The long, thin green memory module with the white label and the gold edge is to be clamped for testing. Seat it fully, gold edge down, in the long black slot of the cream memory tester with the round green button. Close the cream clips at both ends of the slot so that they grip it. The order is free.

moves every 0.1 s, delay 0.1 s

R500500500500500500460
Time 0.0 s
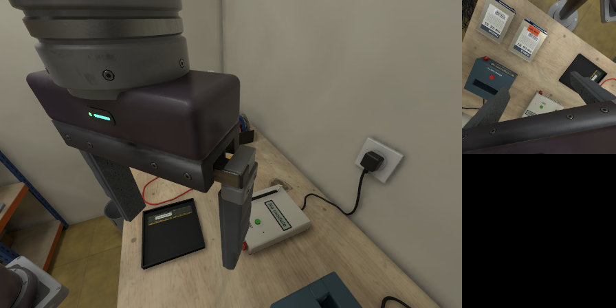C538 R487549279500600500408500539110e426496284

R497503504500502500460
R494508511500504500460
R488517521500508500500
R482525531500512500460
R478531538500515500460
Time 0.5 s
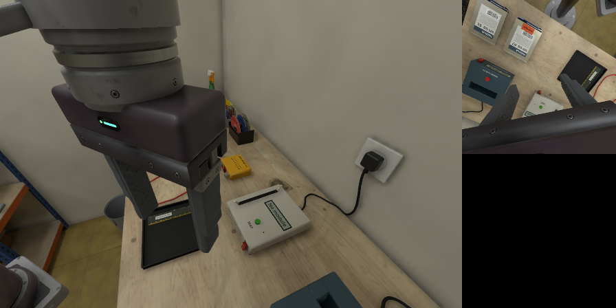C538 R483555286500600500412500548057e421494285

R477533541500516500500
R476535542501517500500
R476535542501517500500
R477536541501516500500
R477536540501516500500
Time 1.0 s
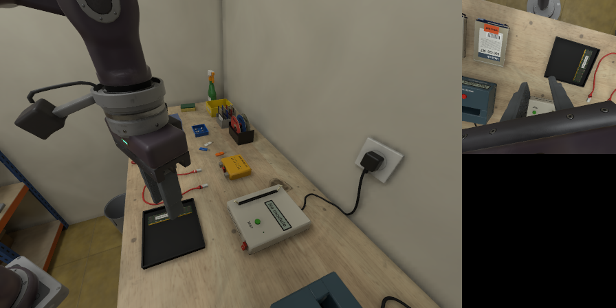C538 R471571306500600500429500570036e413492288

R478537540501516500500
R478538540501515500500
R479540538501515500500
R479542536501515500500
R480543535501514500500
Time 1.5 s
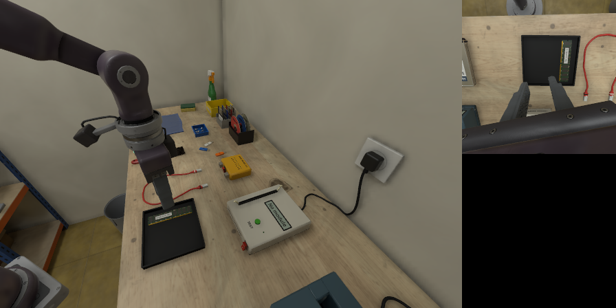C538 R461591324500600500449501586036e413494297

R481545533501513500500
R484547529501511501500
R487548524501509501500
R491542517501506500500
R495531509
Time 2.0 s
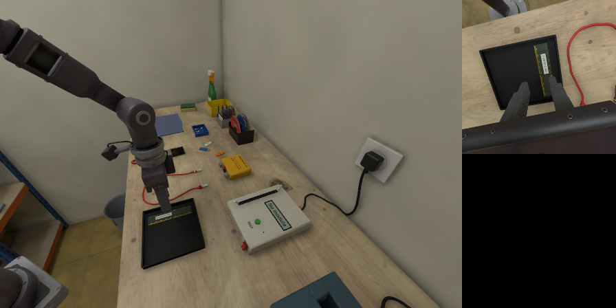C538 R453613337500600500464500593036e418501313

R499517503501501500500
hold
hold
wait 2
R500502500
R500508502500501500500
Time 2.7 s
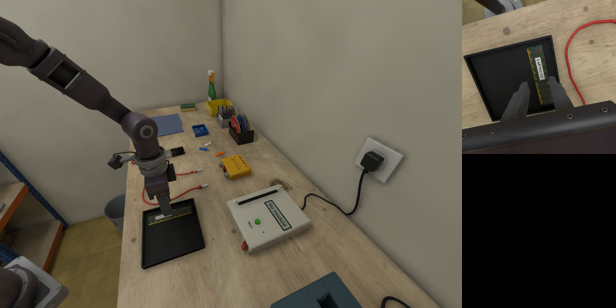C538 R453617338500600500465500594036e419503315

R499516504
R499520504
R499521502
R500518500
R500514500500500500497
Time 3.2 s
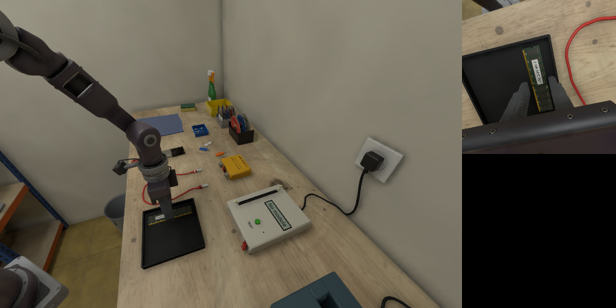C538 R453625339500600500466500594036e422508321

R500509500500500500496
R500505500
R500502500500500500497
hold
hold
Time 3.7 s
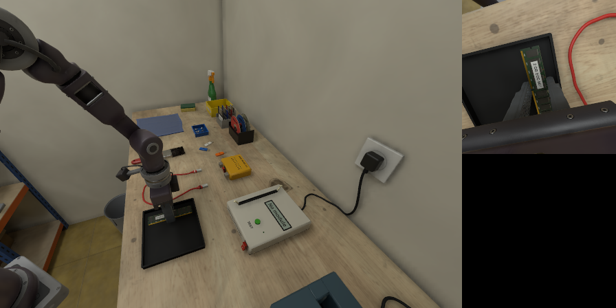C538 R453628339500600500466500594030e423509322

R500494500507500503500
R499488500515500505500
R499486503520500507500
R498490507520500507500
R497495511520500507500
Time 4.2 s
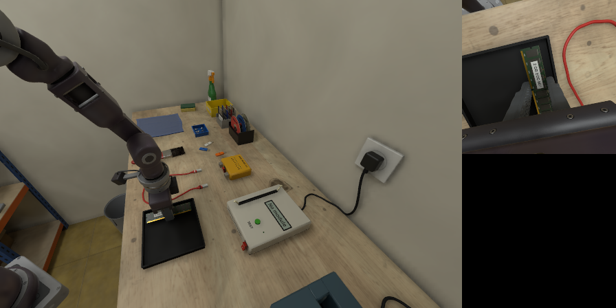C538 R452624340492597522467477592030e433505307

R495500513518500507500
R496505513512500505500
R497508510505500502500
R498509506495500498500
R499508503488500496500
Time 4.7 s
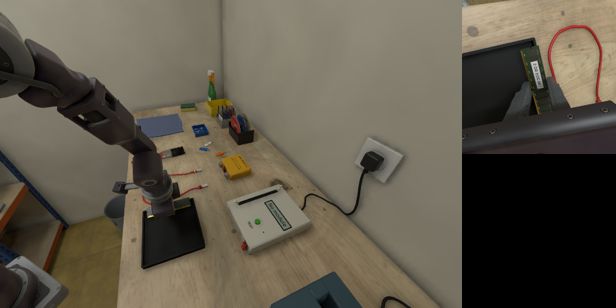C538 R451626345487593536469462587030e442508301

R499507502484500494500
R499507501483500494503
R499506501484500494500
R500505501486500495500
R500504501491500496500
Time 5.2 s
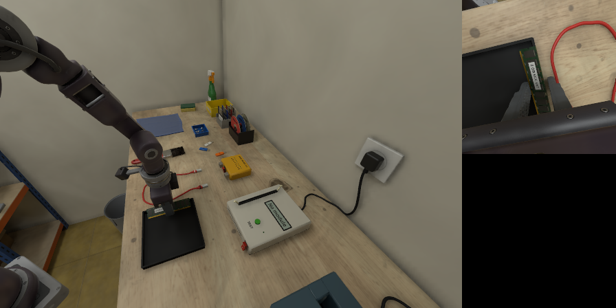C538 R450627345496599510466489594033e425509320

hold
hold
R500502500
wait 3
R499501503
R498500505500500500480
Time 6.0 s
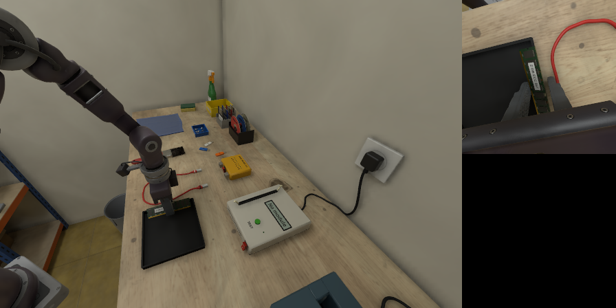C538 R450628346498600507466493594033e423509322

R498500505
hold
R500501501
hold
hold
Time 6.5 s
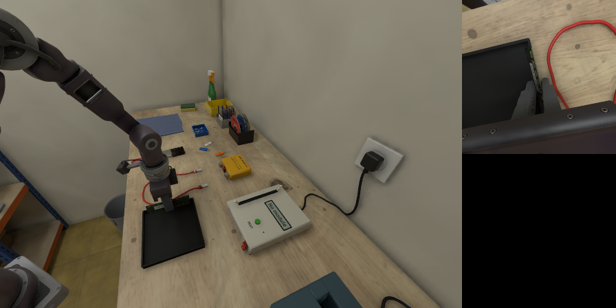C536 R449622346498600507467493594013e421503323

hold
hold
R500496500498500495500
R501492499496500490500
R500491500498500488500
R500493500501501489500
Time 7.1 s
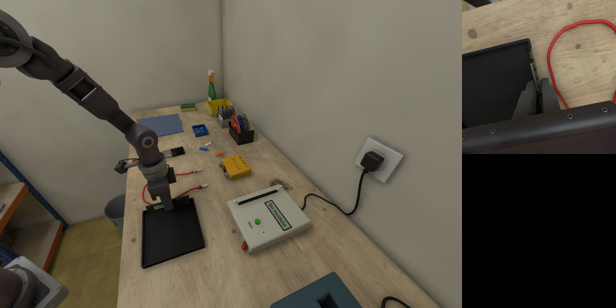C538 R450626347506600504466498594013e414508325

R500495498
R501496496501500497500
R502498496500500499500
hold
hold
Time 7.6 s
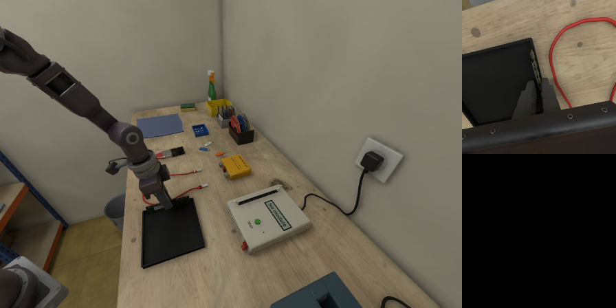C538 R450624346514599506466500594013e410507325

R500500500500500500487
hold
hold
hold
hold
hold
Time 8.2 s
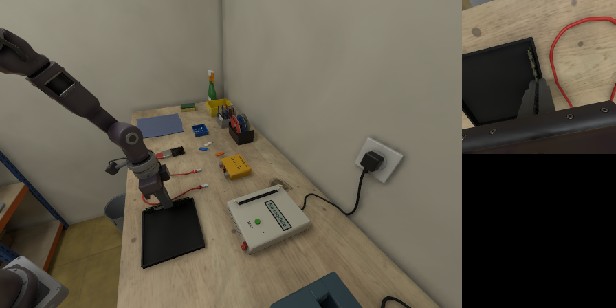C538 R450624346514599505466500594003e410507325

R500498500
R500489499
R500479498
R501469498
R501466499
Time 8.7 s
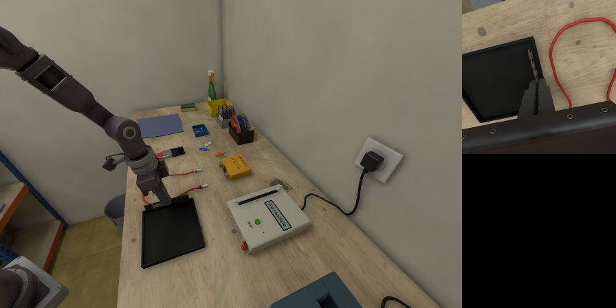C538 R450619345514599506466499594003e409505322

R500476499
hold
R500499500
hold
hold
R507495500
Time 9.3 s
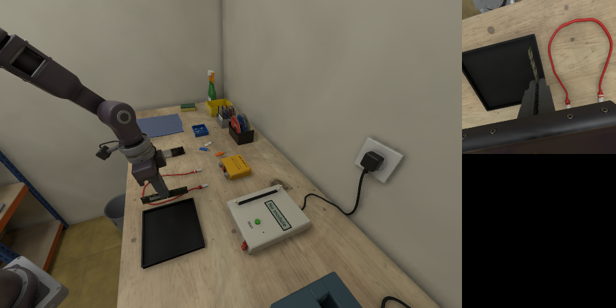C538 R451611345514599506466500594003e406500316

R516489501
R532485501500499500500
R545486502
R555489502500499499500
R557491502500499499500
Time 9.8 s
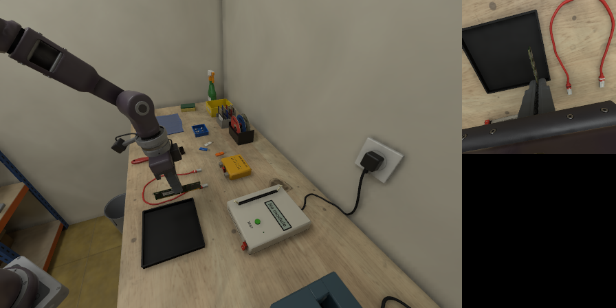C538 R467605346513599506465499594003e415502316

R558493501500499498500
R558494502500499498500
R558496502
R558497503501498499500
R560499502
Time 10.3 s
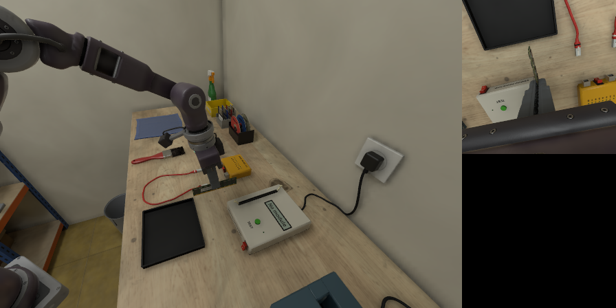C538 R494602347514599506463500593003e433512319

R559501502
R557504502500499498500
R551506503
R537508502
R523510502
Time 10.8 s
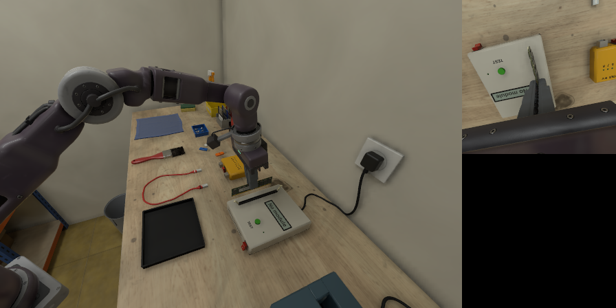C538 R519604348515599506462500592003e452530320

R511507501
hold
hold
hold
R499501501
R499503502500499500500
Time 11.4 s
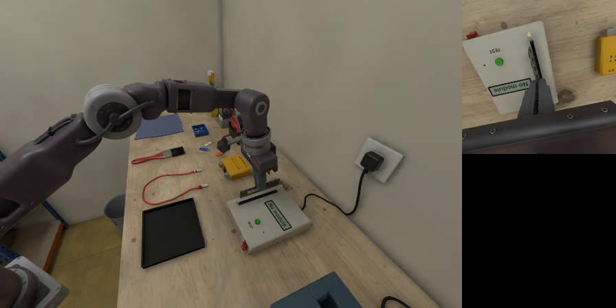C538 R522606348516599506462500592003e454533320

R499508502
R499512502
R499512502
R500509502
hold
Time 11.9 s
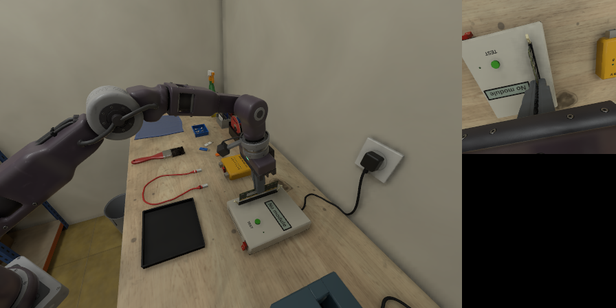C538 R521610349516599506461500592003e454534321

R500502500
hold
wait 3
R500501499
hold
hold
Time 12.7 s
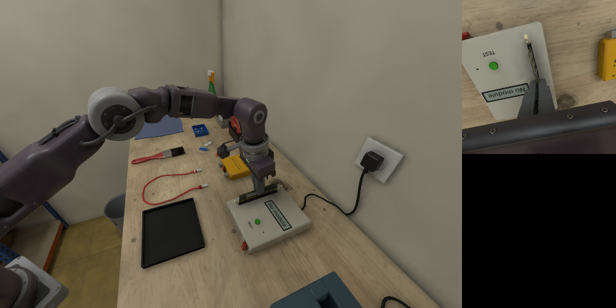C538 R521611349516599506461500592003e454534321

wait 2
R500501500
R500503500
R500504500
R500505500500501501500
R500506500500501502500
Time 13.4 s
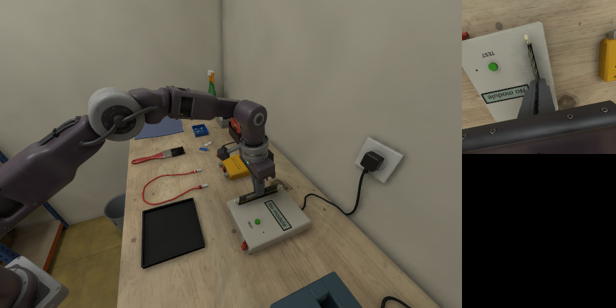C538 R521613349515599506461500592003e455535321

R500507500
R500507500
R500508500
hold
hold
R500503500
R500499500
R500498500
hold
hold
R500498500500500500511
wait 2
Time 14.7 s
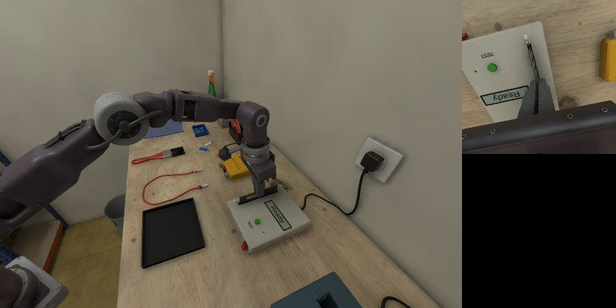C538 R522613349514599506462500592003e456537321

hold
hold
hold
R500499500
R505492502501500497500
R511484505502500493500
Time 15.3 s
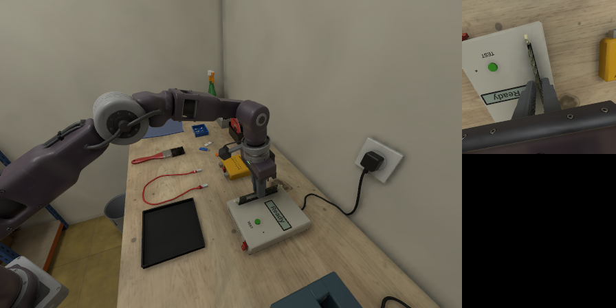C538 R522612349514599506462500592014e455536321

R518484508504500490500
R524488510505500488486
R531492513506500486500
R536494515506500484500
R539499517507500484500
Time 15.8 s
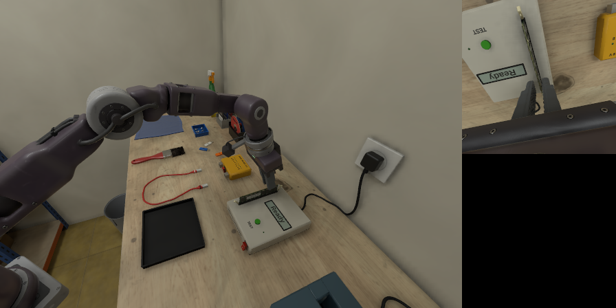C538 R532606353532594513462500592002e454535321

R540504517506500485500
R532513513505500489500
R522519509503500492500
R510519504
R501515501
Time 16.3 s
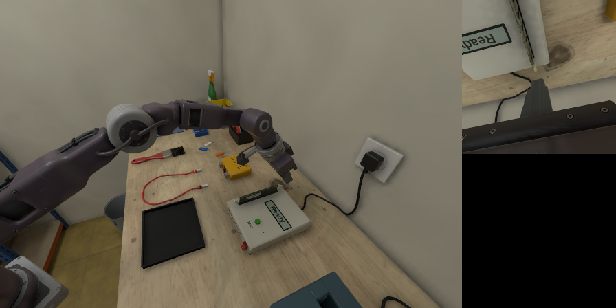C538 R547611359548585520462500592000e458544324

R494509498
R491505497
R490502496
R491502496
hold
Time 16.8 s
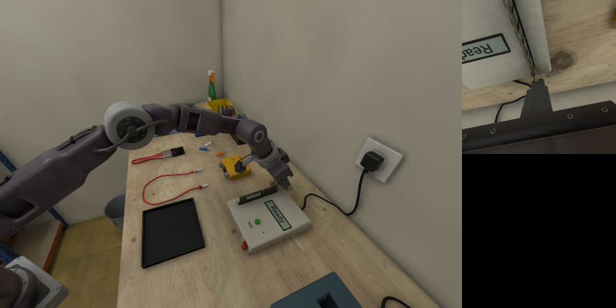C538 R544614359550584521462500592000e455539324

hold
R498504499500500501500
hold
hold
hold
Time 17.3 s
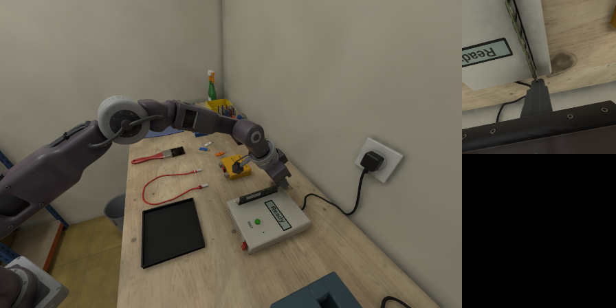C538 R544614358550584521462500592000e455538324

hold
R501491501
R500480500499500502500
R489474496498500505500
R472481488496500510500
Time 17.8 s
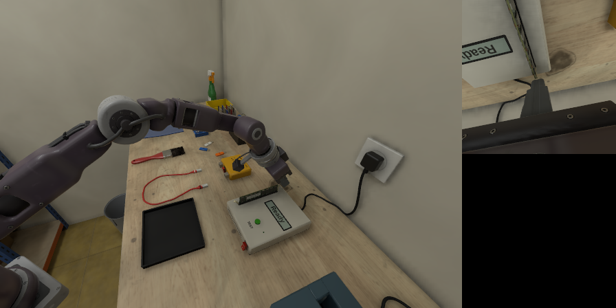C538 R543609358548585520462500592000e454536323

R455489482494500515500
R446494477492500518500
R442498476492500520500
R440501475492500520500
R439505475492500520500
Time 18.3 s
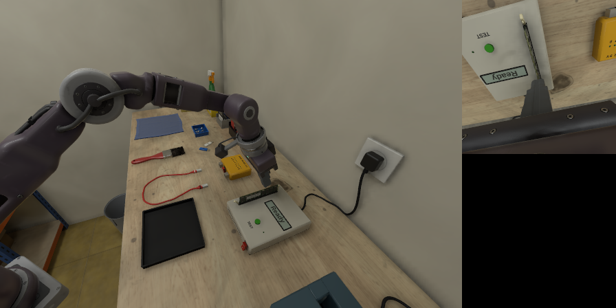C538 R521605349525596511462500592000e447524319

R440508476492499519500
R451515480493500516500
R464521486495500512500
R482521493
R495515498
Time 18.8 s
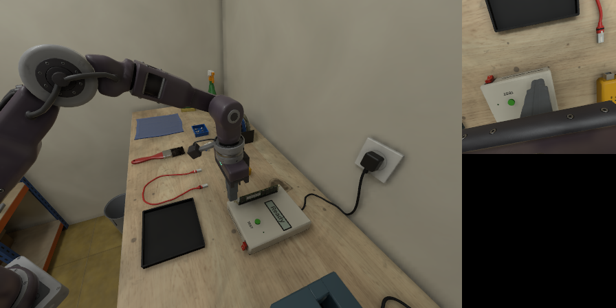C538 R499611339502600501461500592000e444520318

R505508502
R509505503
R510503504
R510503503
R506502503
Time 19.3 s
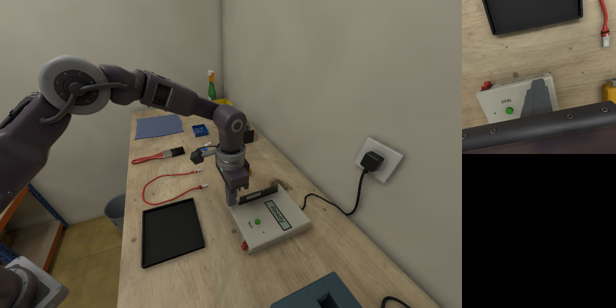C536 R500608339500600500463500593000e446518318

R503501501500500500500
hold
hold
R499492500
R496482499500500499540
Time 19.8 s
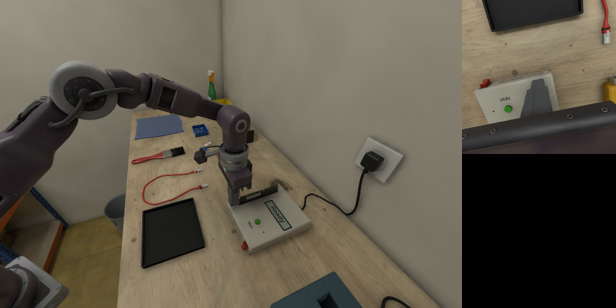C536 R500608339500600500463500593000e446518318

R493468498500500499540
R493458497500500500540
R494450497500500500540
R496448498500500500540
R497457499500500500540
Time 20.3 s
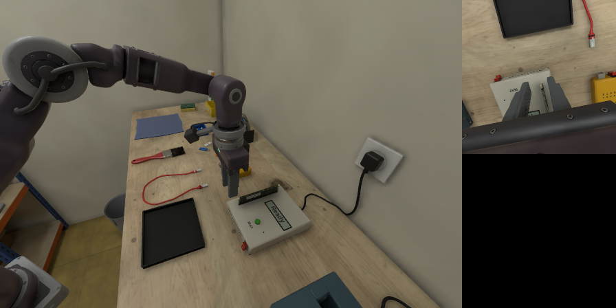C538 R499594339501600500461500592050e442515315

R499471499500500501540
R500486500500500501539
R500495500
hold
hold
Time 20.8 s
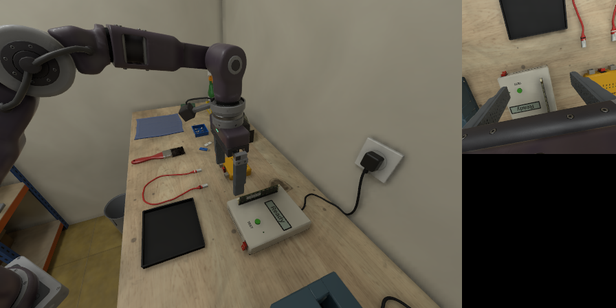C538 R498586339500600500461500592110e442514314

hold
hold
hold
hold
hold
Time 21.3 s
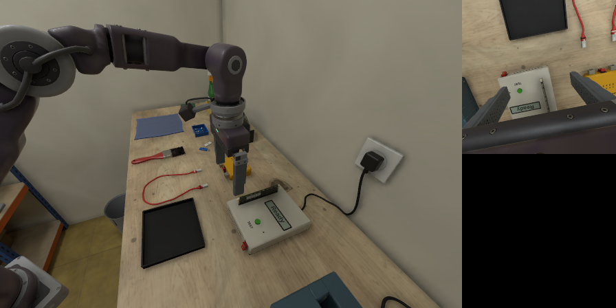C538 R498586339500600500461500592110e442514314

hold
hold
hold
hold
hold
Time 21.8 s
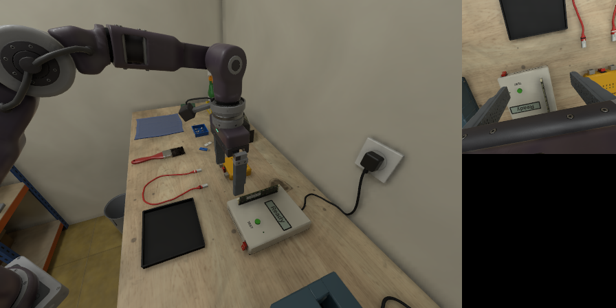C538 R498586339500600500461500592110e442514314

done
